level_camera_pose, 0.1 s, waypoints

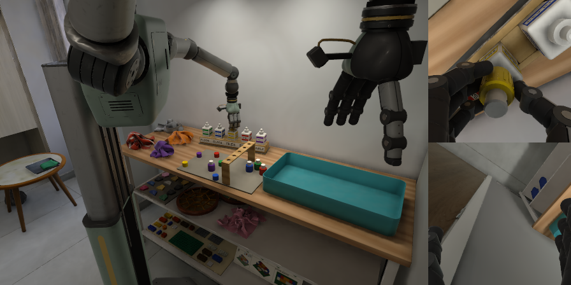R 227 159 371, 0 100 0, 0 0 100, 126, tips 0 -75 145, 23 74 147, 0 74 147, -23 74 147. L 85 536 1435, 0 100 -1, -30 1 95, 30, tips 0 22 145, 23 -16 145, 0 -26 148, -23 -17 145. Base. Camera 670, -2 41 91, 100 5 0
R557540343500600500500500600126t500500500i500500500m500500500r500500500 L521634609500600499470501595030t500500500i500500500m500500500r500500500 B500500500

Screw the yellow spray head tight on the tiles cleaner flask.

R557540342500600500500500600126 L522634609500600499538501592016i500497501m500509498r500498501 B500500499
